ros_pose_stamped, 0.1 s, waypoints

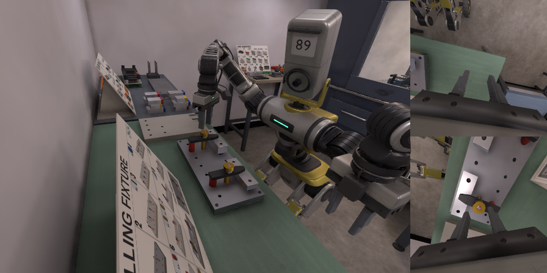R 388 -114 116, 0 0 -100, 86 51 0, 40. L 329 376 118, 0 0 -100, 8 100 0, 42. Base. Camera 722 474 449, -43 -75 -50, -88 47 6
right_pose: {position: {x: 0.3883, y: -0.1141, z: 0.1160}, orientation: {x: -0.497, y: -0.868, z: 0.000, w: 0.000}}
right_gripper: {position: 0.0403}
left_pose: {position: {x: 0.3293, y: 0.3763, z: 0.1185}, orientation: {x: -0.042, y: -0.999, z: 0.000, w: 0.001}}
left_gripper: {position: 0.0415}
base: {forward: 0.0000, left: 0.0000, turn_left: 0.000}

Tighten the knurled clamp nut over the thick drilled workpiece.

right_pose: {position: {x: 0.3807, y: -0.1262, z: 0.1824}, orientation: {x: -0.495, y: -0.869, z: 0.000, w: 0.000}}
left_pose: {position: {x: 0.3297, y: 0.3761, z: 0.1192}, orientation: {x: -0.042, y: -0.999, z: -0.002, w: 0.000}}
base: {forward: -0.0002, left: 0.0000, turn_left: 0.000}
